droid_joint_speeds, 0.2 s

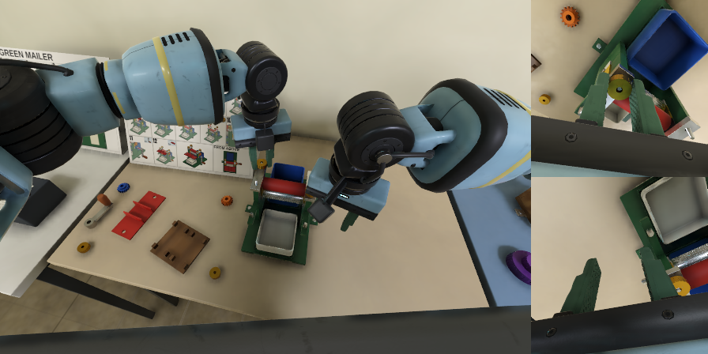R joints 107 40 -83 127 -92 96 -62, 374 -140 972, 0 0 -100, 52 86 0, 44. L joints 117 7 -95 77 96 -87 -101, 523 -12 975, 0 0 -100, 17 -98 0, 24. Torso joints 440. Base. Head -3 50. Camera 172 -4 1346, 64 -3 -77, -5 -100 0

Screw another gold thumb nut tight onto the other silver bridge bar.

[-0.01, 0.00, -0.01, 0.00, -0.01, -0.01, 0.00, 0.60, -0.05, -0.01, 0.04, 0.00, -0.07, -0.04, -2.15, 1.00, 0.004, 0.000, 0.000, 0.00, 0.00, 0.00]
